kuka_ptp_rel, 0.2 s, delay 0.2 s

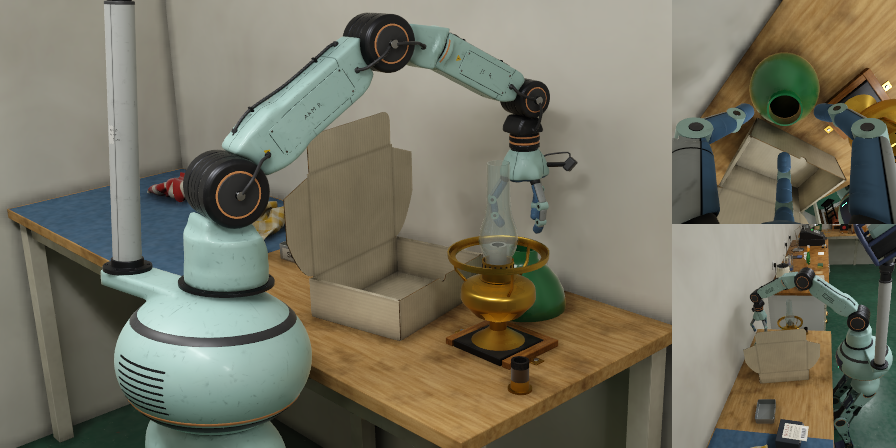R joints 22 44 70 2 60 153, 568 -235 967, 0 -1 -100, -100 -6 0, 77, tips 0 -47 147, 40 23 147, -40 23 146. Torso joints 298. Base. Camera -1085 -1191 1592, 71 63 -31, 65 -76 -5

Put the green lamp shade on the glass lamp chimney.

PTP_REL {A1 -0.02, A2 0.43, A3 0.19, A4 0.02, A5 -0.62, A6 -0.01}
GRIP(77.3)
